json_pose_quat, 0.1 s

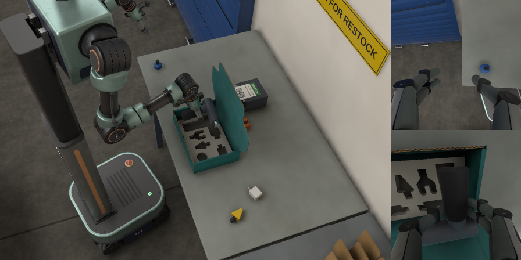R 399 -209 112, 28 8 -96, 27 95 16, 37, tips 0 -27 145, 12 27 146, -12 27 147. L 441 299 198, 40 6 -91, -30 -93 -20, 58, tips 0 38 145, 12 -37 147, -12 -37 147. Base. Camera -202 -1075 1475, 32 47 -82, 83 -56 0
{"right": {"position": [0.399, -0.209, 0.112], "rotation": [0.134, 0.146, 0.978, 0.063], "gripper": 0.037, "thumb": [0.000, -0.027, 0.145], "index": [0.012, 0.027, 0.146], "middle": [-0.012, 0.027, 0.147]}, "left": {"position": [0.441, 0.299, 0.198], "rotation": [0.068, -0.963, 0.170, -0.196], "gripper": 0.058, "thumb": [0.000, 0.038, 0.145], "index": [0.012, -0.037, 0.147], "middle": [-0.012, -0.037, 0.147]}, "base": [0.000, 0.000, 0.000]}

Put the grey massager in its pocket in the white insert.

{"right": {"position": [0.401, -0.215, 0.104], "rotation": [0.122, 0.144, 0.980, 0.056], "gripper": 0.022, "thumb": [0.000, -0.001, 0.135], "index": [0.012, 0.006, 0.140], "middle": [-0.012, 0.006, 0.140]}, "left": {"gripper": 0.059, "thumb": [0.000, 0.039, 0.145]}}
